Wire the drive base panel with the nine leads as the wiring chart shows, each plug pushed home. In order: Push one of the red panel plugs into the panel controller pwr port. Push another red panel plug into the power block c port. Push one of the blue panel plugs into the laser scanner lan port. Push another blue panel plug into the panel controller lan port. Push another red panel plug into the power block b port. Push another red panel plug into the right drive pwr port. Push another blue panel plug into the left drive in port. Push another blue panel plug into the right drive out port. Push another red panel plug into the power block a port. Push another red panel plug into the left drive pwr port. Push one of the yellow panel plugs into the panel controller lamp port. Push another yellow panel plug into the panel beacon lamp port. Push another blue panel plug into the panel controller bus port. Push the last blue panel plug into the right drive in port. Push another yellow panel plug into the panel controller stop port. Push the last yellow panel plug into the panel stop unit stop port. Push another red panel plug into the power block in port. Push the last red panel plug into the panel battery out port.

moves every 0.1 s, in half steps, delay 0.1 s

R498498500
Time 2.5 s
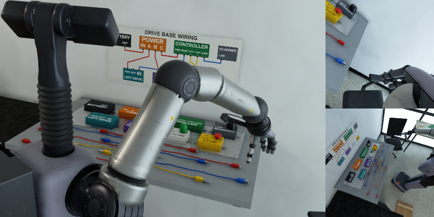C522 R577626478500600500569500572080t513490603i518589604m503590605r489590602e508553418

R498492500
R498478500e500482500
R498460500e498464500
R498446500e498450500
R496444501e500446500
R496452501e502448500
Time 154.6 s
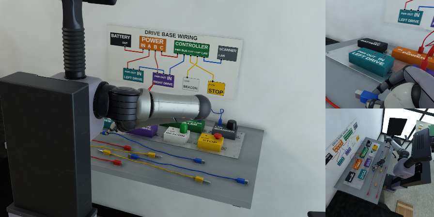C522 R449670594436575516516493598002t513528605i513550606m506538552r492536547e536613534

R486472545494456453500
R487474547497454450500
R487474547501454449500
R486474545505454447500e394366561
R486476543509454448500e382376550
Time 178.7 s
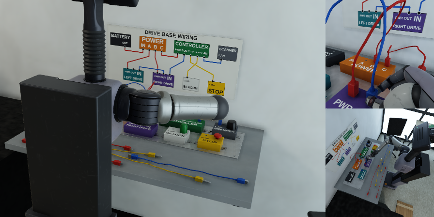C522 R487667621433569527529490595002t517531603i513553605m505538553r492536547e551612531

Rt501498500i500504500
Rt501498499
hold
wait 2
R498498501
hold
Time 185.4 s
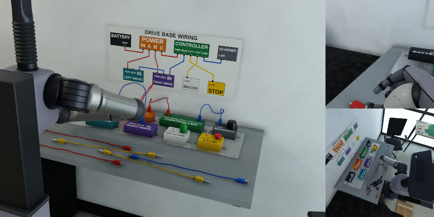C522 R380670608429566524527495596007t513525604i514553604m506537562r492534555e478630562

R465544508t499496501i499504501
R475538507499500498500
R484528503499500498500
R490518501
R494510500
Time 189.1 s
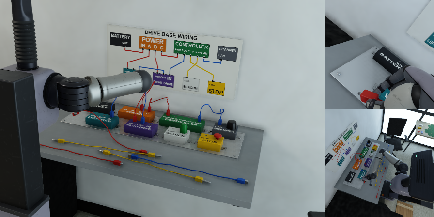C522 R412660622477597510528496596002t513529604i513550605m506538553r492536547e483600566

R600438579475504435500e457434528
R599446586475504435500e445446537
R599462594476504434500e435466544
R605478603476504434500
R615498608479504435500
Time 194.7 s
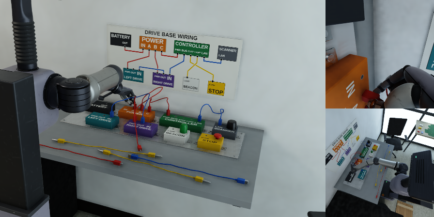C522 R472666664563574476533502594002t511529604i513551605m506538553r492536547e454604584

Rt499498499i500504500
Rt499498499i500504500
hold
Ri500501500
Rt500498501m500499502r500499502
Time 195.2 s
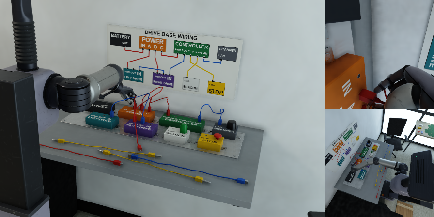C522 R472665664563574476533502594008t511526603i513556606m506538553r492536547e454603584

Rt501497501m500499505r500499504
R497496499m500498506r500499504
R497494499t502498501m500499506r500499505
Rm500499503r500499504
Rm500500502r500499504
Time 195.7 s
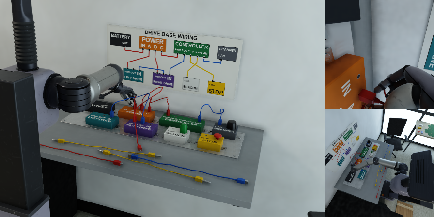C522 R472665664563574476533502594011t512523604i513557606m506536559r492535552e454603584

Rm499500502
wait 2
Rm500501501e506510498
Re511518494
Re514530493
Re516536490
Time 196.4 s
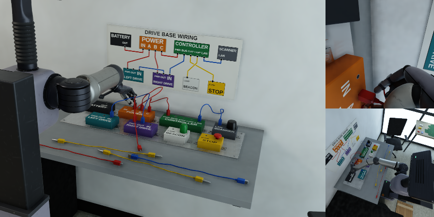C522 R471664664563574476533502594011t512522605i513557606m505536562r492534555e456605583

Re515540488
Re511540490
Re507536491
hold
hold
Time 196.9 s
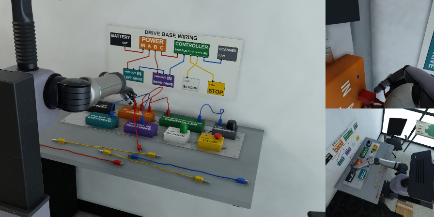C522 R471664664563574476533502594012t512522605i513557606m505537562r492534555e457611582

hold
hold
hold
R494490500
R488480502
R477462506
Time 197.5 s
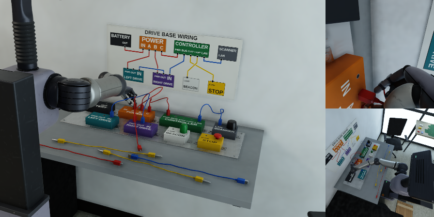C522 R472664664563574476533502594012t512522605i513557606m505537562r492534555e458613582

R465442510t500497500i500502500
R454412514
R448388516
R445366518
R440356511499502498500
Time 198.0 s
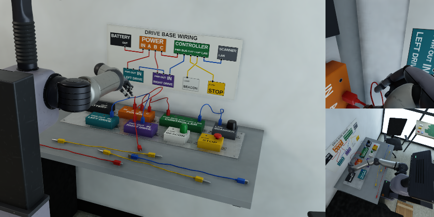C522 R465652666563574476533502594015t512520605i513558606m505537562r492534555e454607584

R438364492498506494500
R435384466497512491500e469448509
R431420431493522486500e487470500
R428450398489530481500e499474496
R437478372486536478500e508460493
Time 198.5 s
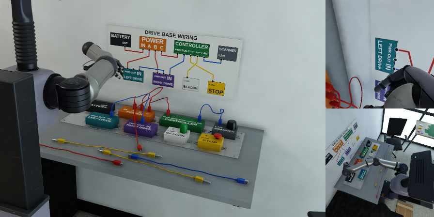C522 R453628663565571472538502592015t512519605i513559606m505537562r492534555e448595585

R450496354484538474500e504426488
R475510341482540473500e496392478
R500518334478544474500e489382470
R526524329477548476500e490392465
R542530332479550482500e496412465
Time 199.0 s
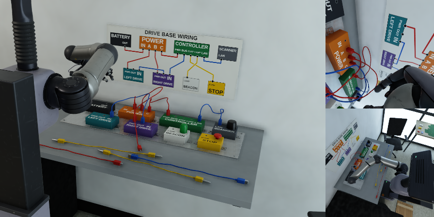C522 R444626636566556450558503581016t512519605i513559606m505537562r492534555e448580582

R556542346485548488500e502428465
R567556361492548496500e501440468
R583576381504548505500e504452471
R595590396512548510500e525474476
R602600411520548514500e555498480
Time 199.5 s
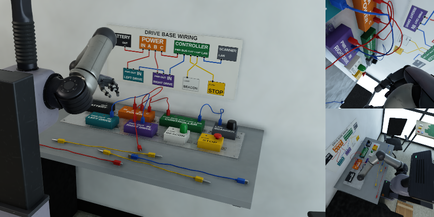C522 R456637604549547426582504557016t512519605i513559606m505537562r492534555e449565575

R601604421524546515500
R594604430526544514500
R582598439528544513500
R569588450527540510500
R555574459524536508500
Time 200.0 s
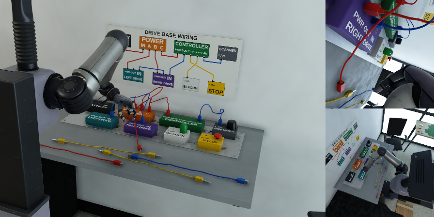C522 R474657590520563425595505529016t512519605i513559606m505537562r492534555e464569571

R542558468519528506500
R528540477514520503500
R516524486509512501500
hold
hold
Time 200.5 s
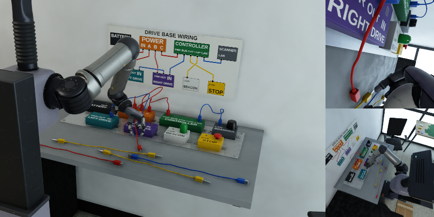C522 R481667585506571430599506515016t512519605i513559606m505537562r492534555e470573569

hold
R497498499
hold
R497498499t501503500i500498500
R500506494500494500500t500502500
R502514487500488500500
R505528477500478500500
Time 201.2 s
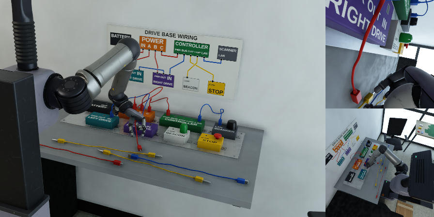C522 R482668584506572431599506515013t513521605i513557606m505537562r492534555e471573569

R507540472500472500500
R507544472498474501500
R505540479498482501500
R502530487500490500500
R501520491
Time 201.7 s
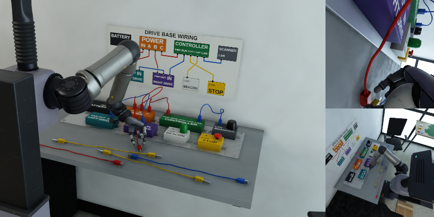C522 R484676580516571432595507530013t512521605i513557606m505537562r492534555e471575570

R501512496
hold
hold
Rt500505500i500495500
Ri500494500
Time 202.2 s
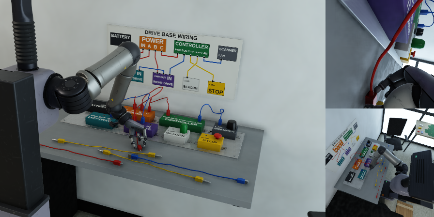C522 R484678579517572432595506531013t512521605i513557606m505537562r492534555e471577571

Rt500505500i500494500
Rt500505500i500494500
Rt500505500i500494500
Rt501509497i502490496m500500499r500500499
Rt502518493i503482492m500500497r500500497
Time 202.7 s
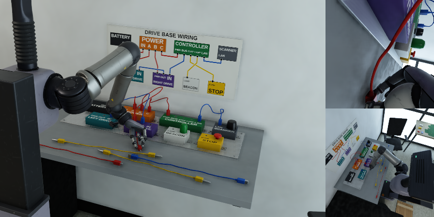C522 R484678579517572432595506531005t512526605i513551607m505537562r492534555e471577571

Rt503526488i505475487
Ri505477489m500500497
Rt503526489i505476488m500500497r500500498
Rt503525489r500500498
Rm500500497r500500498
hold
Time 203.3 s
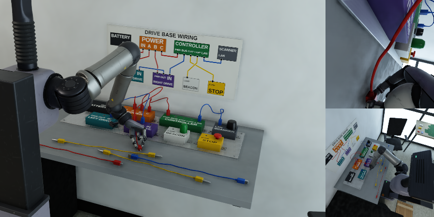C522 R484678579517572432595506531002t512528604i513549605m505537557r492534551e471577571

Rm500500498r500500498
Rm500500498
R497498499
R496492499m500500498r500501498
R494486502
R489476506503500501500
R485468512507500502500
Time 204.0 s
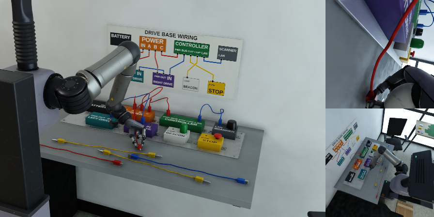C522 R484677579517572432595506531002t512528604i513549605m505537554r492535548e471577571

R471460521515498505500m500501499r500501499
R458454532524498506500
R443454544536496511500
R430458555547496513500
R421464564555496517500
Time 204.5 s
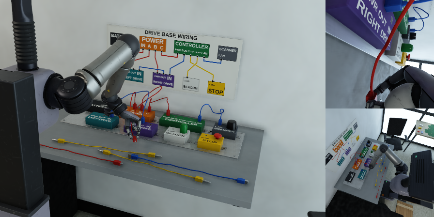C522 R477670585515581444594506533003t512528604i513549605m505538553r492536547e470570567

R414468569560496519500
R409470573564496520500
R407472573565496521500
R407474573566496523500
R407474572566496523500
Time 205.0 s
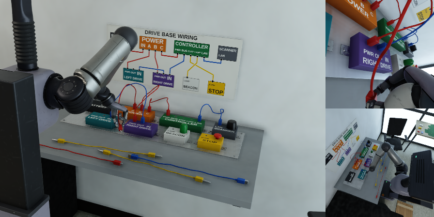C522 R460664601504598483593503538003t512528604i513549605m505538553r492536547e468563564

R407476572566496525500
R409476573564496526500
R412478574564496526500
R414480575565496528500
R422484579563496528500
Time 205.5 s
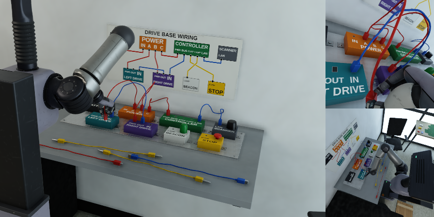C522 R442660617488596527591500541003t512528604i513549605m505538553r492536547e466562566

R433488581561496527500
R452494581553498524500
R466502578546498522500
R482508568535498515500
R492512554526498512500
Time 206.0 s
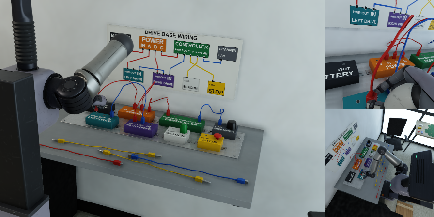C522 R430658634472576559590500543003t512528604i513549605m505538553r492536547e464571572

R496512537
R498510524508500504500
hold
hold
hold
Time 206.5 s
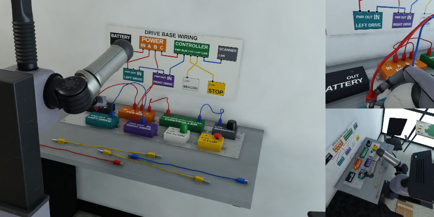C522 R429660641469569565590500544003t512528604i513549605m505538553r492536547e464577575

R500500500
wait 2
Rt505525489
R497500499
R499506498499500498500
R499512498
R499516498
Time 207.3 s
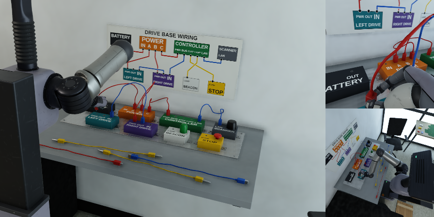C522 R429660641469569565590500543003t513528604i513549605m505538553r492536547e464577575

R499516498
R497516499
R497514499
R498510501
hold
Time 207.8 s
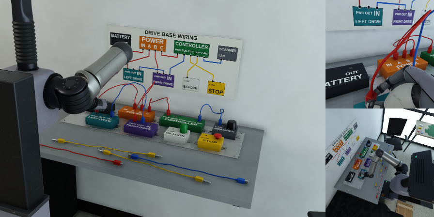C522 R429664640469570565590500543003t513528604i513549605m505538553r492536547e463579576

hold
hold
R497508497t503527487i505474486
R494514496t504529486i506472485
R494518496
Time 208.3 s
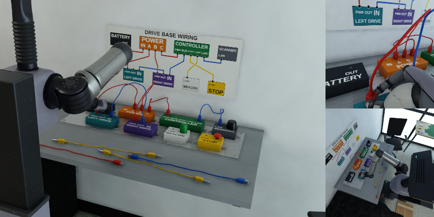C522 R430664641469570565590499543003t513528604i513549605m505538553r492536547e463580577

R494522496i506471484
R492524496
R490526497
R490530497
R489530498
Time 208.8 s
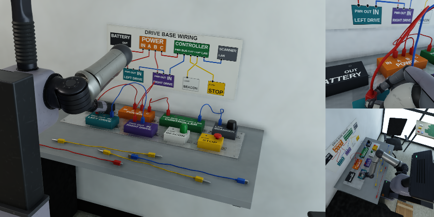C522 R430666640470569566590499543003t514528604i513549605m505538553r492536547e463582577

hold
hold
R493516498
R496508499
hold
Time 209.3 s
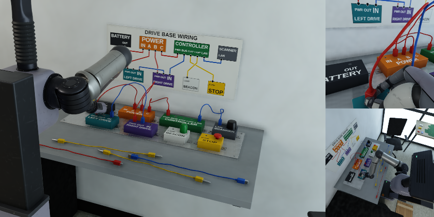C522 R429667640470569566590498543002t517530604i513550606m505538553r492536547e463583578

R496508501
hold
hold
R496498501
R498490501t500522491i505476489
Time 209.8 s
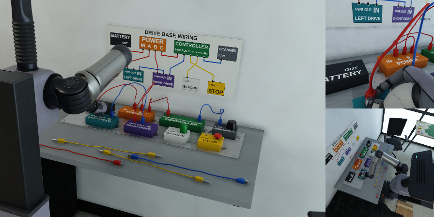C522 R429667640469569565590499543002t517529604i513550606m505538553r492536547e463582578

R499488503t500508498i501492498
Rt501499500i500501500
Rt502498500i500502500
Rt502498499i500503499
Rt501497499i500504499
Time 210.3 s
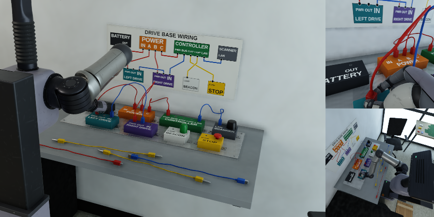C522 R429666640469570565590500544006t516526604i513552606m505538553r492536547e463581577

R499498498t498495500i499505500m500498503r500499504
Rt497496500i500503500m500499503
Rt497498501i500501500m500500505r500500505
Rm500500503r500499505
R497498499m500498504
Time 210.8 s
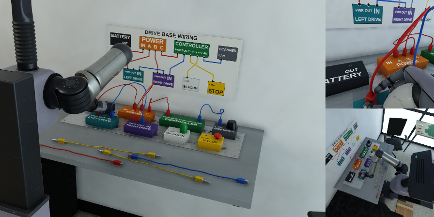C522 R429666640469570565590500543012t514522604i513557605m505537557r492535552e463581577

R497496499t499500500m500498504r500499503
Rm500499503
R501500491502500499500
R504506482m500501501
R508500469501502497500
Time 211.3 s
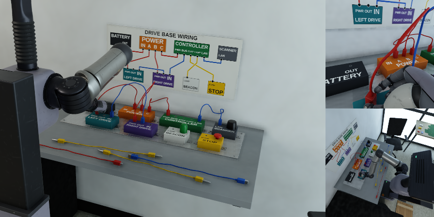C522 R430665640469569565590499543011t513522604i513557605m505535561r492534555e463580577

R511490460499506498500t500498500i500502500m500501501
R508478452492514496500m500501501e508478487
R502472446485524495500i500502500e499472490
R493470445476534492500
R483470447469544490500
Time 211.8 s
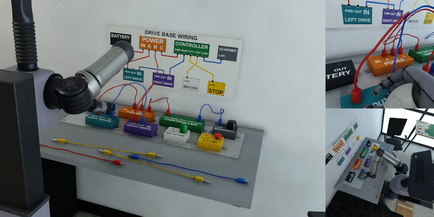C522 R432663631476573564593499536015t513520604i513559605m506536562r492534555e465578575

R476472449462550490500
R472476451457554494500
R470482451456556496500
R469488449456558501500
R469494449455558505500
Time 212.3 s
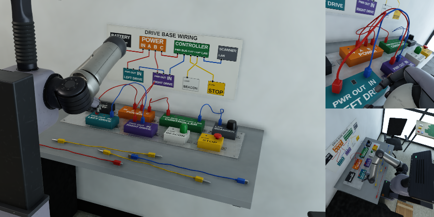C522 R429659621500588548600499502015t513520604i513559605m506537562r492534555e458574577

R469500449456558507500
R471502449457556511500
R472504451458556513500
R474506450460556519500
R474506450461558520500
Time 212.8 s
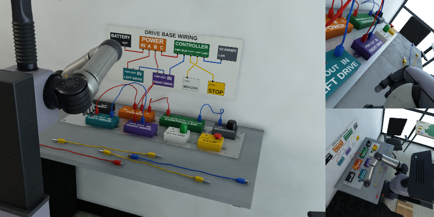C522 R423659610507598518593500463015t513520604i513559605m506537562r492534555e453578580

R476506451464558524500
R478506450464558525500
R480508450468556529500
R480508450471556532500
R480510450473558533500
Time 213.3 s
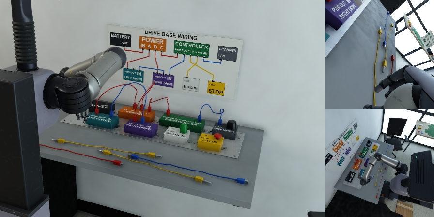C522 R419661599492599493571501430015t513520604i513559605m506537562r492534555e457585581

R483510453474558535500
R485512457477558538500
R488516460480558539500
R488518462484558540500
R489518464487558541500
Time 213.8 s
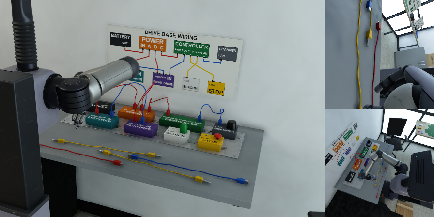C522 R415663590464592487538501407015t513520604i513559605m506537562r492534555e470593576

R490518465492556543500
R492520465494556543500
R493518469497552539500
R492516473499544532500
R493512479501534525500
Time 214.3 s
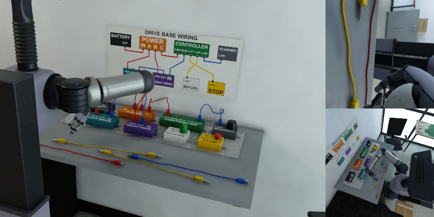C522 R412667584437577501500502400015t513520604i513559605m506537562r492534555e486601563

R493508486502524518500
R494504489501516510500
hold
hold
hold
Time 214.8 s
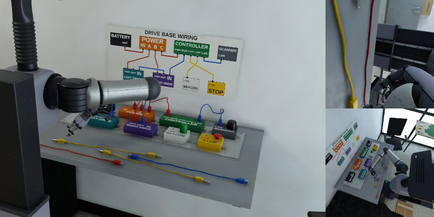C522 R411668582430571511486502401015t513520604i513559605m506537562r492534555e492605555

hold
hold
hold
R498500501
R498502501
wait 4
R490506501t500503500i500498500
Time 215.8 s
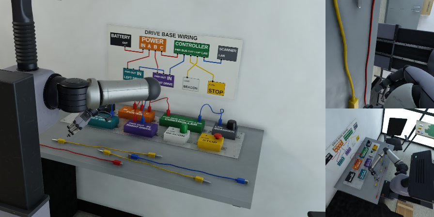C522 R411668582430571511486502401015t513520604i513559605m506537562r492534555e492605555

R482514502502500499500t501510498i501491498m500500499r500500499
R468526505503500497500t500504499i500497499m499500500r500500501
R458536508504500494500t499499500i499500500m500500501
R458542508504500494500m500500501
R464540506
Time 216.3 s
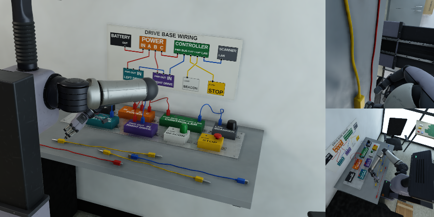C522 R407673583431572512486503401009t513524604i513556605m505536562r492534556e489607558

R474532505503500497500
R484522502t500499500
hold
hold
hold
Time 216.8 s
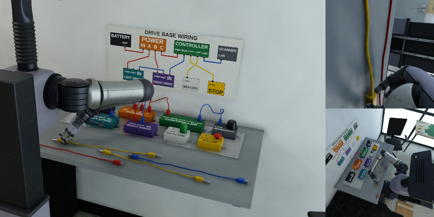C522 R403678584433573513486505401012t512522604i512556605m505536562r492534556e485610562

Rt500504500i500497500
Ri500496500
Rt500504500
Rt500504500i500496500
Ri500496500
Rt500503500i500496500
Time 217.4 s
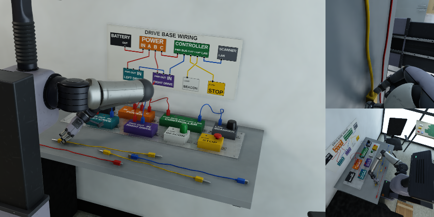C522 R403678584433573513486505401006t512526604i513553605m505536562r492534556e485610562

Rt501504499i501496499r500500499
Rt501513495i502487495m500500498r500500498
Rt503522491i504479490m500500497
Rt502523490i504478489r500500497
Rt503523490i505478489m500500497
